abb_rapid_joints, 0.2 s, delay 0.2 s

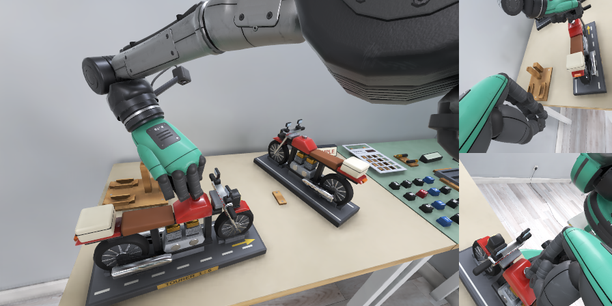R joints 147 -12 -143 65 158 -112 -168, 480 -42 181, 2 -17 -99, -84 -54 7, 0, tips 21 43 81, 18 43 123, 6 44 74, -10 40 66, -22 38 60. L joints 150 80 -104 105 122 -83 -25, 465 299 289, 0 -1 -100, -57 82 0, 0, tips 15 -42 124, 24 -50 126, 6 -49 124, -10 -42 60, -21 -40 54. Torso joints 137. Base. Camera 211 -24 433, 81 -24 -53, -24 -97 7
T_ROB_R: MoveAbsJ [147.3,-11.8,-142.8,65.5,157.5,-111.6,-168.2], vmax, fine, tool0;
T_ROB_R: g_MoveTo 0.0;
T_ROB_R: Set_thumb [20.7,43.2,80.5];
T_ROB_R: Set_index [18.1,42.8,122.7];
T_ROB_R: Set_middle [6.0,43.5,74.2];
T_ROB_R: Set_ring [-9.9,40.4,66.1];
T_ROB_R: Set_little [-21.8,38.3,59.7];
T_ROB_L: MoveAbsJ [149.9,79.7,-104.3,104.5,122.4,-82.7,-24.6], vmax, fine, tool0;
T_ROB_L: g_MoveTo 0.0;
T_ROB_L: Set_thumb [15.2,-41.6,123.8];
T_ROB_L: Set_index [23.6,-50.2,125.7];
T_ROB_L: Set_middle [5.7,-49.4,124.5];
T_ROB_L: Set_ring [-9.8,-41.8,59.9];
T_ROB_L: Set_little [-21.0,-40.2,54.5];
Set_torso [136.8];
Set_base [0.0,0.0,0.0];

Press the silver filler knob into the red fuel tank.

T_ROB_R: MoveAbsJ [145.4,-12.1,-143.2,65.0,157.0,-110.5,-168.4], vmax, fine, tool0;
T_ROB_R: Set_thumb [20.6,44.5,80.6];
T_ROB_R: Set_index [16.2,50.8,125.2];
T_ROB_R: Set_middle [6.1,43.1,74.0];
T_ROB_R: Set_ring [-9.7,40.3,66.7];
T_ROB_R: Set_little [-21.8,38.4,59.6];
T_ROB_L: MoveAbsJ [149.8,79.2,-104.4,103.7,122.6,-82.8,-24.8], vmax, fine, tool0;
T_ROB_L: Set_thumb [15.6,-44.6,122.5];
T_ROB_L: Set_index [22.8,-47.8,124.2];
T_ROB_L: Set_middle [5.6,-48.1,124.1];
T_ROB_L: Set_ring [-9.9,-41.9,59.5];
T_ROB_L: Set_little [-20.6,-40.1,54.6];
Set_torso [135.5];
Set_base [0.1,-0.1,0.0];
